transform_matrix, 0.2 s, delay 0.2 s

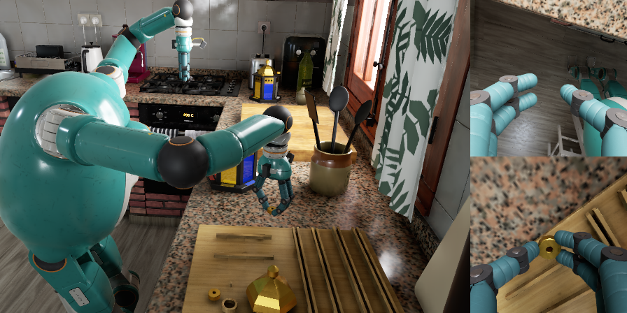R 518 -241 69, 2 -2 -100, 73 -68 2, 15, tips 0 -18 145, 12 14 146, -12 15 146. L 299 369 281, 0 0 -100, 1 -100 0, 24, tips 0 21 146, 12 -20 146, -12 -20 147. Base. Camera 302 -1084 580, 12 91 -40, 99 -12 3
right matrix: 0.684 0.730 0.017 0.518 0.730 -0.683 -0.017 -0.241 -0.001 0.024 -1.000 0.069; gripper: 0.015; thumb: 0.000 -0.018 0.145; index: 0.012 0.014 0.146; middle: -0.012 0.015 0.146
left matrix: 1.000 0.011 0.000 0.299 0.011 -1.000 0.003 0.369 0.000 -0.003 -1.000 0.281; gripper: 0.024; thumb: 0.000 0.021 0.146; index: 0.012 -0.020 0.146; middle: -0.012 -0.020 0.147
base: 0.000 0.000 0.000

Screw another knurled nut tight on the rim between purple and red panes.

right matrix: 0.152 0.988 0.024 0.480 0.988 -0.152 -0.004 -0.150 -0.001 0.024 -1.000 0.133; gripper: 0.000; thumb: 0.000 -0.007 0.141; index: 0.012 0.006 0.143; middle: -0.012 0.006 0.143
left matrix: 1.000 0.011 0.000 0.299 0.011 -1.000 0.003 0.370 0.000 -0.003 -1.000 0.281; middle: -0.012 -0.019 0.146
